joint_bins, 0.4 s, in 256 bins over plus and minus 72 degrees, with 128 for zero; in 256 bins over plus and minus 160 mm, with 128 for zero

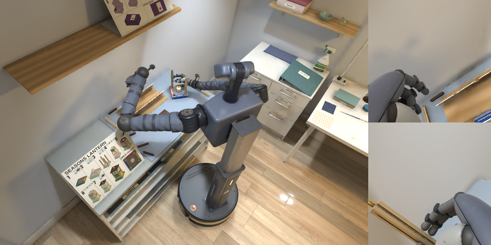R joints 55 11 -92 33 55 34 107, 729 -9 121, 25 97 -3, 97 -25 1, 19, tips 18 28 125, 23 62 126, 7 62 126, -10 43 56, -22 42 51. L joints 68 62 -55 109 52 -92 62, 560 350 319, 0 0 -100, -91 -42 0, 54, tips 15 1 124, 15 -94 125, 6 -43 75, -10 -40 66, -21 -39 60. Torso joints 790. Base. Camera -554 613 1415, 52 -31 -79, -46 -89 4

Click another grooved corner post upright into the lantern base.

130 142 128 149 135 123 120 101 125 123 127 129 135 128 128 136 127 128 127 134 128 127 133 128 128 128 128 128 128 128 143 128 128 128 128 128 128 128 128 128 128 128 128 128 128 128 129 128 128 128
